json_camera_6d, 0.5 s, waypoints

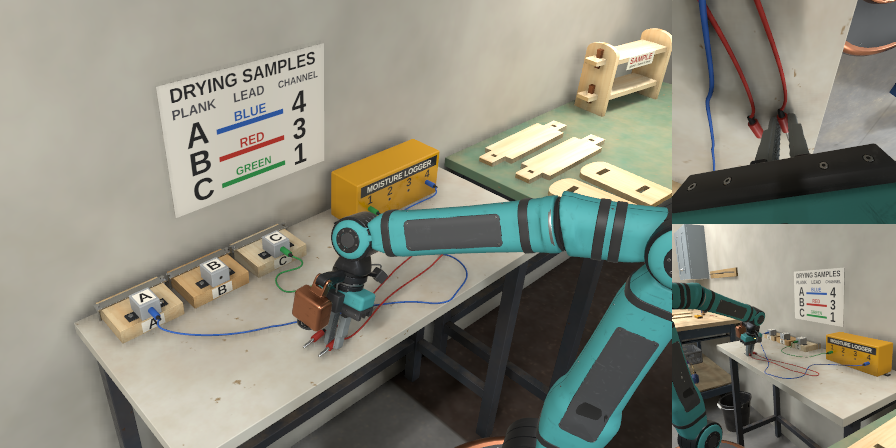R -4 230 1295, -21 93 30, 78 35 -52, 12. Camera 919, 1 -84 -55
{"arm": {"position": [-0.004, 0.230, 1.295], "rotation": [0.590, -0.128, 0.797, 0.779, 0.347, -0.522], "gripper": 0.012}}

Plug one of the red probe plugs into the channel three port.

{"arm": {"position": [0.004, 0.186, 1.283], "rotation": [0.693, -0.076, 0.717, 0.676, 0.415, -0.609], "gripper": 0.000}}
